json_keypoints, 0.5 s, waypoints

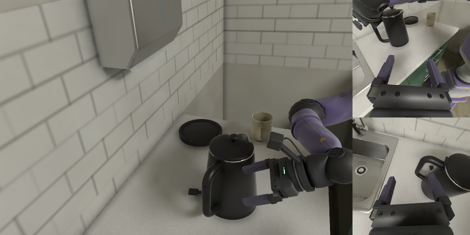R 509 -83 221, 68 -57 -46, -52 -82 24, 68. L 322 117 204, 6 -97 -22, -97 -1 -23, 68. Camera 780 282 649, -28 -82 -50, -93 36 -8
{"right": {"points": [427.1, -14.9, 275.9, 532.2, -46.8, 210.6, 486.4, -119.0, 231.5]}, "left": {"points": [313.8, 234.2, 230.1, 278.7, 116.9, 193.5, 364.4, 118.0, 213.8]}}

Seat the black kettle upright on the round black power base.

{"right": {"points": [454.4, -33.6, 214.3, 544.5, -78.1, 135.4, 503.5, -144.9, 175.4]}, "left": {"points": [313.8, 233.5, 230.3, 278.7, 116.2, 193.6, 364.3, 117.2, 213.9]}}
